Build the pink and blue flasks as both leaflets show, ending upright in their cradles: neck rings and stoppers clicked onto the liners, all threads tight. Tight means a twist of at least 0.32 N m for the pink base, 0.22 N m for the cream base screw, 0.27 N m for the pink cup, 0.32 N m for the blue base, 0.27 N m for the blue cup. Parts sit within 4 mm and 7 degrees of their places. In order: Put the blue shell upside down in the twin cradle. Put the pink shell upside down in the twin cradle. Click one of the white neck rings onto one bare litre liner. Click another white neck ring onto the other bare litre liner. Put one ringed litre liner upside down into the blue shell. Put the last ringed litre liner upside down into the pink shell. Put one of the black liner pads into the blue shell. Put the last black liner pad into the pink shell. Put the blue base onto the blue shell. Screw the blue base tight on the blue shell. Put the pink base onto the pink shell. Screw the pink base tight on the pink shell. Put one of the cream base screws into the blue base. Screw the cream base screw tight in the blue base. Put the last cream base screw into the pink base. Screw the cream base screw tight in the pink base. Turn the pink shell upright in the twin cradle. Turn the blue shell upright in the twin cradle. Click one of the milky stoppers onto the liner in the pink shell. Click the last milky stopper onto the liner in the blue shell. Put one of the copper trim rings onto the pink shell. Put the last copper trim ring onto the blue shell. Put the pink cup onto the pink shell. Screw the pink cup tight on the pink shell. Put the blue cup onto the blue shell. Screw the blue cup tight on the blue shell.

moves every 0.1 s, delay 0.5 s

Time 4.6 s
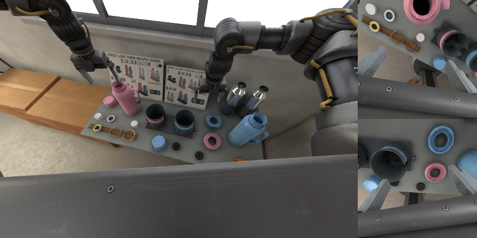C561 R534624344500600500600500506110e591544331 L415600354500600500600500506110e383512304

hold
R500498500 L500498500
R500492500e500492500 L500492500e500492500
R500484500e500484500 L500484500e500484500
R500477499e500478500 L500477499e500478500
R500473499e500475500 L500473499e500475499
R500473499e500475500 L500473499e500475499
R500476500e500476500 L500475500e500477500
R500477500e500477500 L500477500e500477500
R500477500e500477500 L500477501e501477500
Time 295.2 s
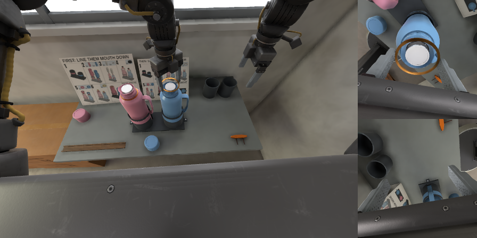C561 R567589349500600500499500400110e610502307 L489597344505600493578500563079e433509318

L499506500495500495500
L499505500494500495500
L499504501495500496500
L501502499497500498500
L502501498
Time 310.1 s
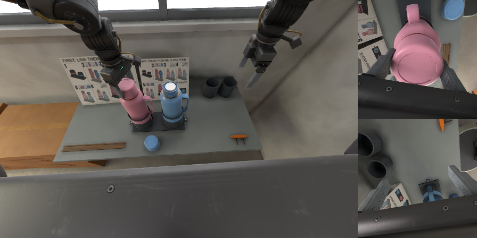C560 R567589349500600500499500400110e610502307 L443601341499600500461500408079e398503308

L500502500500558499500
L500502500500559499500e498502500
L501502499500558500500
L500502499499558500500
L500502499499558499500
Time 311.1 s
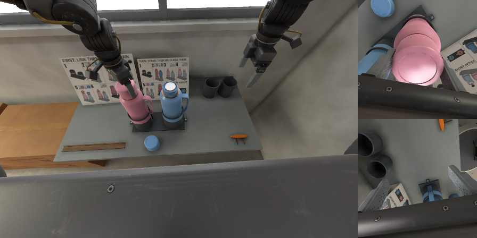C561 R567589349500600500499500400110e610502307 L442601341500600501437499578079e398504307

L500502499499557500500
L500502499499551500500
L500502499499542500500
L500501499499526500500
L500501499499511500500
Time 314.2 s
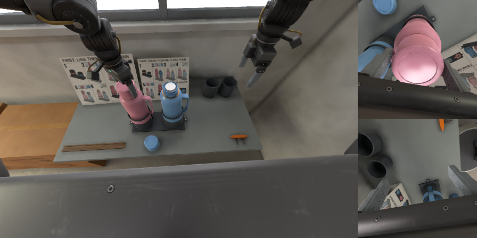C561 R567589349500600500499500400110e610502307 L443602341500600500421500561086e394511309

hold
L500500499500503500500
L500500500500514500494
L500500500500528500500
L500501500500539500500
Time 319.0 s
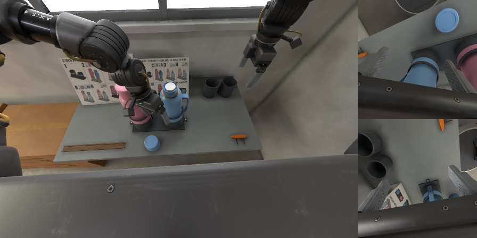C561 R567589349500600500499500400110e610502307 L476615311522597488413525543104e403524319

L483523494499467507500
L480524495500464508500
L477525495501461508500e503515503
L476525497502461508500
L477522498503465507500
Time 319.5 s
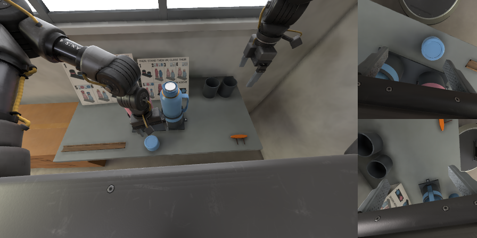C561 R567588349500600500499500400110e610502307 L470631303513599490404510473104e409533323

L483516498503474505500
L488510499502483503500
L495505500501492501500
hold
hold
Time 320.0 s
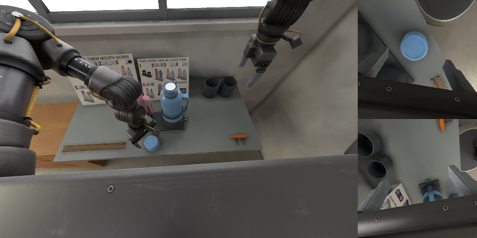C561 R567589349500600500499500400110e610502307 L460644301504600497439500420104e410543325

hold
B496500500
B485500501
L499499499 B474500501
L499498496 B471500499
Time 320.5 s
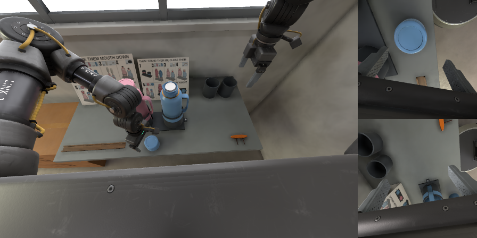C561 R567589349500600500499500400110e610502307 L455649300500600500464500407104e409547325

B481500497
hold
hold
hold
hold
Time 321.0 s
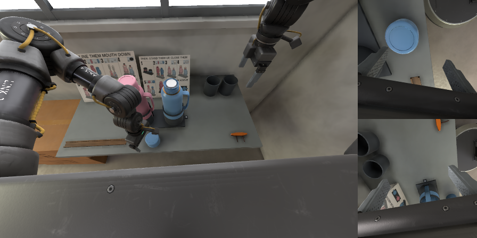C561 R567589349500600500499500400110e610502308 L455649300500600500463500407104e409547326

hold
hold
hold
hold
hold
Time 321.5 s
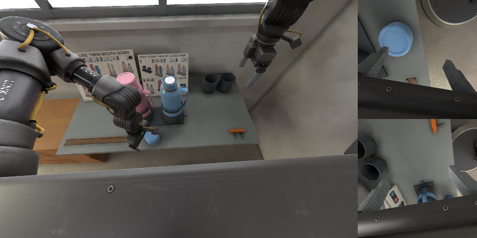C561 R567589349500600500499500400110e610502305 L455649299500600500463500407104e409547323

hold
L502503505
L505507513
L508513524
L511516531
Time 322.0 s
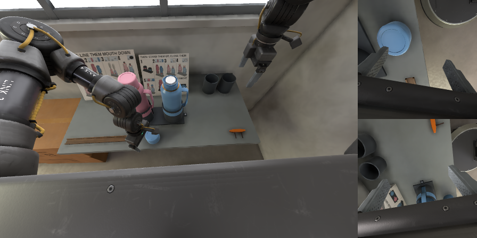C561 R567589349500600500499500400110e610502307 L455649300500600500463500407104e409547325

L510515527
L507510518
L504505509
L501501503
L500500501
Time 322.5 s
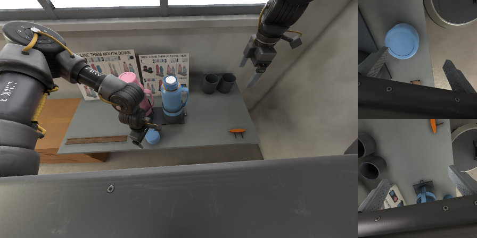C561 R567589349500600500499500400110e610502307 L457652307500600500463500407104e409549325

hold
L500501500
L500506500
L500512500
L500518500
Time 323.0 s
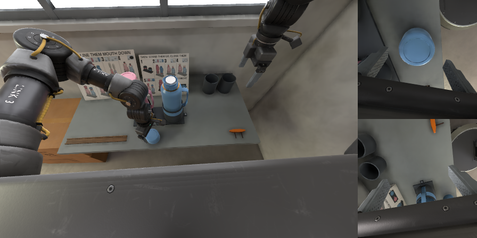C561 R567589349500600500499500400110e610502307 L460656314500600500463500407104e410552326

L500521500500499500500e504515500
L500522500
L500521500
L500519500
L499517500
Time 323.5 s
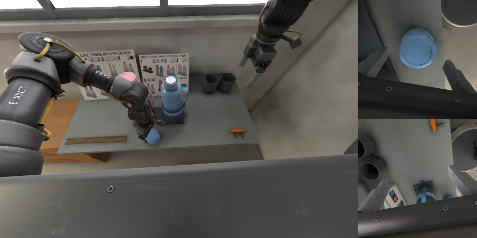C561 R567589349500600500499500400110e610502307 L460659314500600500463500407104e410554326

L499510500
L500504500
hold
L501500500500500500460
L500499500500500500460
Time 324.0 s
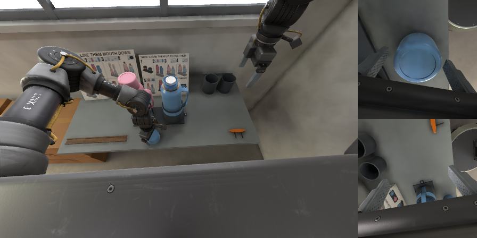C561 R567589349500600500499500400110e610502307 L460670314500600500464500407104e412563325

L500500500500500500460
L500500500500500500460
L500500499500500500460
L500499500500500500490
L500500500500500500490
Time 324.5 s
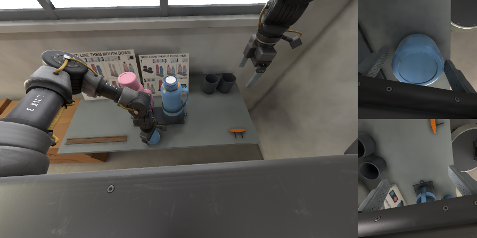C561 R567589349500600500499500400110e610502307 L460672314500600500464500407104e412565325

L500500500500500500490
hold
hold
hold
hold
hold
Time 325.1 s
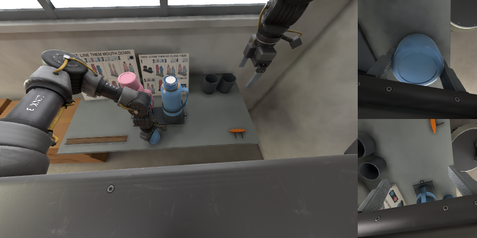C561 R567589349500600500499500400110e610502307 L460672314500600500464500407077e412565325

hold
L500490500
L500478501500499500500
L502462504500494500500
L505451507500488500500e501458503
L507444510500483500500
L508442511499480500500
L508442512499479501500
L508441512499479501500
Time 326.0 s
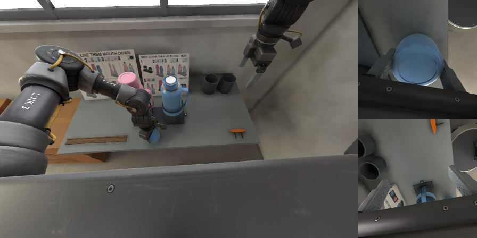C561 R567589349500600500499500400110e610502307 L460666314500600500465500406077e411562325

L509442512500479500500e502452491
L509442513500478500500
L509442512500479500500
L508441512499479500500
L508441512500479500500
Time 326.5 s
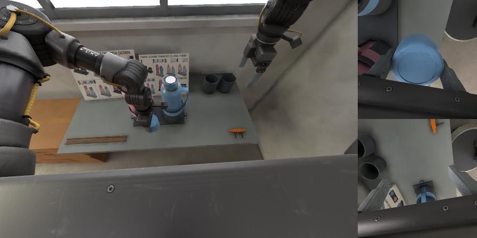C561 R567588349500600500499500400110e610502307 L463637320500600500497500400077e411539325

L508442513500479500500e505460483
L509442513500479500500e510453478
L511445515500478500500e514458479
L518461526500478500500e525475489
L526479538500478500500e540487498
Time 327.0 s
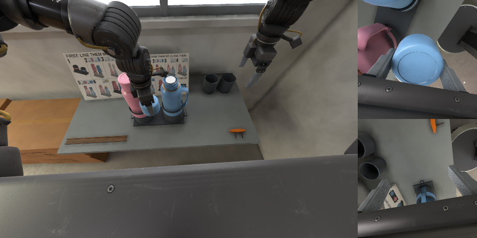C561 R567588349500600500499500400110e610502307 L468607326500600500534500406077e411517319

L531497548500478500500e549500506
L533508550500478500500e552513512
L532518548501479500500e551524515
L529522544501481500500
L523521536501484500500
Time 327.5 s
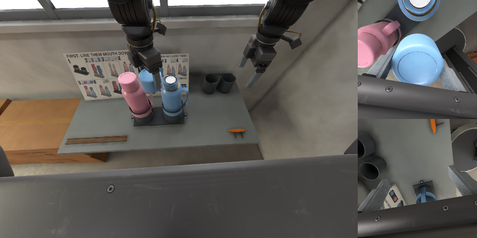C560 R567589349500600500499501400110e610502308 L475582337500600500568500426077e418498311

L516516526501488500500
L508509514502494500500
L503504505501498500500
hold
L499501499
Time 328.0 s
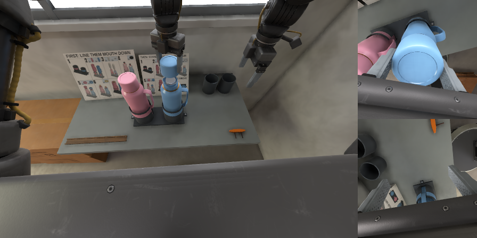C561 R567589349500600500499500400110e610502307 L491587360500600499590499456077e444505315

L499501498500500500504
L497501493
L494502486
L490503477
L488506472
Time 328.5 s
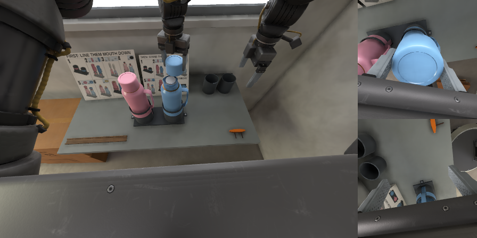C560 R567589349500600500499500400110e610502307 L494590365500600500593500464077e453511317

L491513479
L495520489
L499519497
L501514500e500505502
L500509500
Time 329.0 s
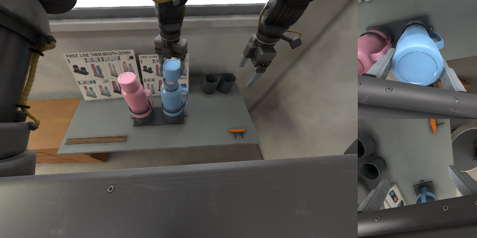C561 R567589349500600500499500400110e610502307 L491592358500600500593500464077e446510318

L499508499500503500500
L499505499500516500500
L500503499500532500500
L500503500500546500500
L500503500500554500500e506489494
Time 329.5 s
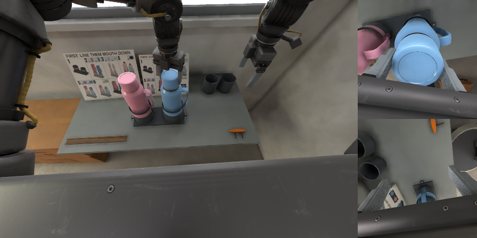C561 R567589349500600500499500400110e610502307 L489600354500600500593500464077e440513320

L500503500500558500500
L500503499500559500500
L500503500500559500500e507488493
L500503500500560500500
L500503499500559500500e505495497
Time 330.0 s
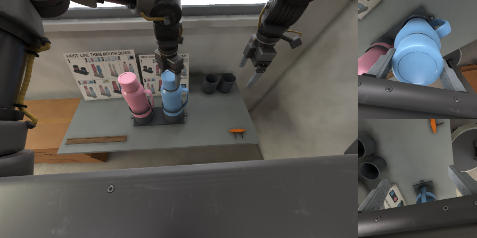C561 R567589349500600500499500400110e610502307 L489601354500600500566500424077e441511319

L500503499500558500500e501500500
L499503500500560500500e500501501
L500503500500560500500e500501501
L500503499500559500500e500503502
L500503499500559500500
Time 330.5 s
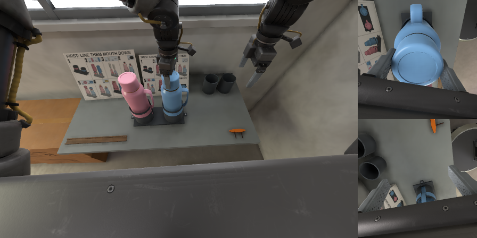C560 R567589349500600500499500400110e610502307 L489601354500600500469500405077e444505316

L500503499500559500500e500501500
L500503499500558500500e499504502
L500503499500559500500
L500503500500559500500e500501501
L500503499500558500500e498504503
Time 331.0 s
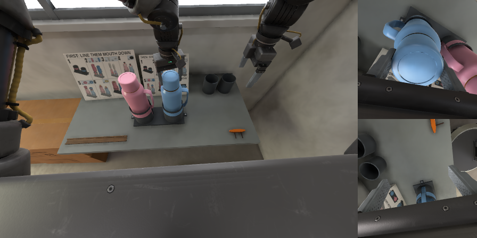C560 R567589349500600500499500400110e610502307 L489601354500600500402500479077e445505315

L500503499500559500500e498504503
L499503499500559500500e500501500
L499503499500559500500e500501500
L500503499500559500500e499502501
L500503500500559500500e501501501
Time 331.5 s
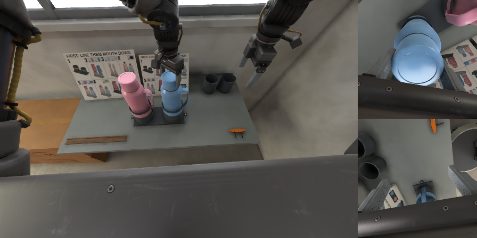C560 R567589349500600500499500400110e610502307 L489601354500600500431500573077e445504315

L500503500500559500500e500501501
L499503499500557500500
L499503499500552500500
L500503499500543500500
L500503499500526500500
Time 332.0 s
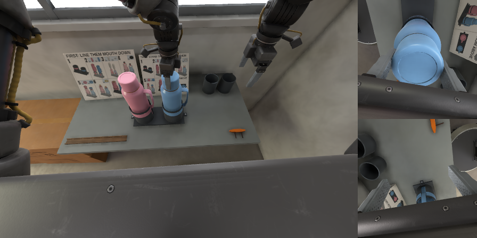C560 R567588349500600500499500400110e610502307 L489602354500600500528500596077e445504315

L500503499500511500500
hold
hold
L499501499
L499501499500500500515
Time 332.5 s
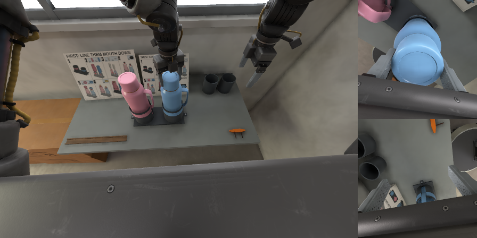C560 R567589349500600500499500400110e610502307 L489602354500600500591500541077e446502314

hold
L500500500
L500500500
L500499500500498500500
L500500500500484500500
L500500500500468500500
L500500500500454500500
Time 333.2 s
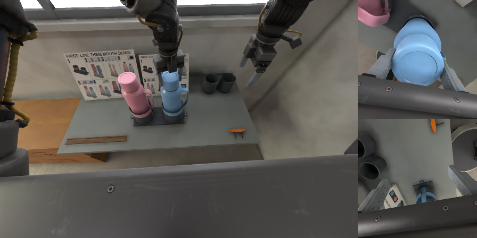C561 R567589349500600500499500400110e610502307 L489602354500600500593500537084e447502313

L500500500500446500500
L500500500500442500500
L500500500500440500500
L500500500500441500500
L500500500500442500500
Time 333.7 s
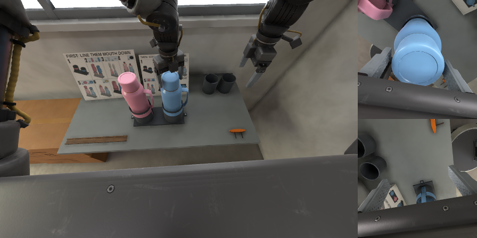C561 R567589349500600500499500400110e610502307 L489602354500600500583500556092e446503314

L499500500500448500500
L499500500500457500494
L500501499500474500500
hold
L500500500
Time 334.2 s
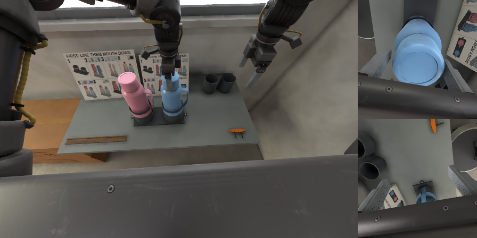C561 R567589349500600500499500400110e610502307 L489602354500600500496500600092e442509318

L500499500500500500494
hold
L500500500500500500494
hold
L500500499500503500500
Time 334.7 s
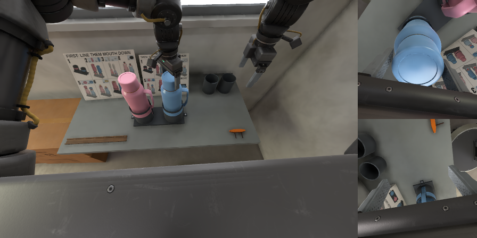C561 R567589349500600500499500400110e610502307 L489602354500600500439500579086e440514320

L500500499500514500500
L500501499500526500494
L500501499500538500500
L500501499500545500500
L500501499500548500500
